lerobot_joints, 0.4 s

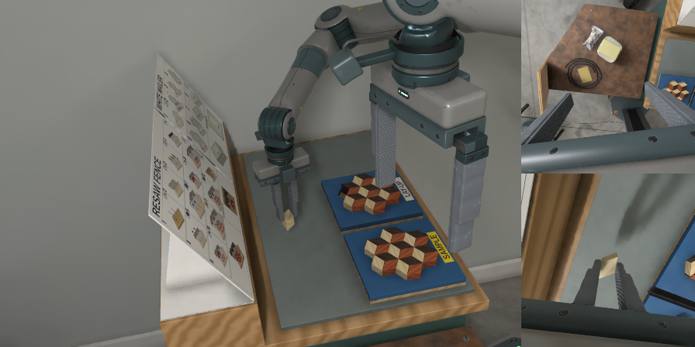R joints 67 58 -88 95 -105 74 -49, 583 -406 98, 1 -1 -100, -100 2 -1, 26. L joints 121 31 -102 82 -65 98 -130, 646 198 549, 0 0 -100, 0 -100 0, 128. Torso joints 926. Base. Camera 965 610 955, -26 -79 -56, -91 39 -13
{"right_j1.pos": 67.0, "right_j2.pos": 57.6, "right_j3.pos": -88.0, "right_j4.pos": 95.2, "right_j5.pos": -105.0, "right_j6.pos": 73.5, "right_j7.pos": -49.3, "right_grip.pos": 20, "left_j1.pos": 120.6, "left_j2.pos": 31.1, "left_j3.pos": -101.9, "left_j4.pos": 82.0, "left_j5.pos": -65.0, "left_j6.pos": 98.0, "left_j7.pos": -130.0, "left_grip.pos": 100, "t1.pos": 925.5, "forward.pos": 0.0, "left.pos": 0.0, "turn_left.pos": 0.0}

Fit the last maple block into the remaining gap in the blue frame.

{"right_j1.pos": 63.0, "right_j2.pos": 71.0, "right_j3.pos": -88.9, "right_j4.pos": 110.7, "right_j5.pos": -107.6, "right_j6.pos": 70.2, "right_j7.pos": -54.4, "right_grip.pos": 11, "left_j1.pos": 120.5, "left_j2.pos": 31.0, "left_j3.pos": -101.9, "left_j4.pos": 81.8, "left_j5.pos": -65.0, "left_j6.pos": 98.0, "left_j7.pos": -130.2, "left_grip.pos": 100, "t1.pos": 925.5, "forward.pos": 0.0, "left.pos": 0.0, "turn_left.pos": 0.0}
